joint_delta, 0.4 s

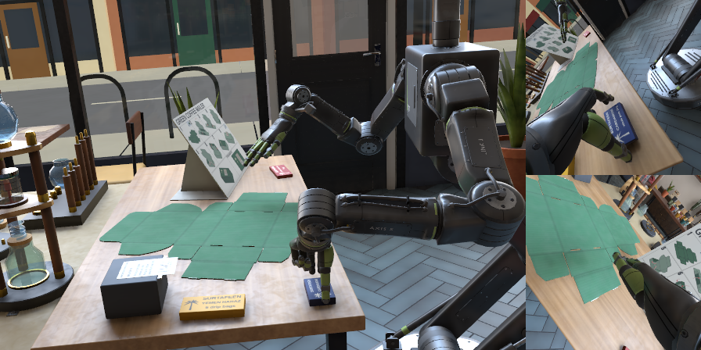R joints 27 31 -11 112 46 -94 -5, 476 -221 881, -4 -3 -100, 85 53 -5, 29, tips 56 104 74, 27 141 100, 5 153 102, -17 142 101, -40 123 85. L joints -7 58 12 95 96 -90 -79, 335 410 808, 0 -1 -100, -17 98 -1, 96, tips 15 13 123, 24 -105 125, 6 -107 126, -10 -40 65, -22 -40 58. Torso joints 389. Base. Camera 302 1349 1329, 14 -95 -29, -99 -12 -7

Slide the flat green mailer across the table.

R500500500499500500500499t500500500i500502496m500500500r499503497l500501499 L563519480535496523648500t500501500i500498500m500499500r500500500l501501502 B500500500
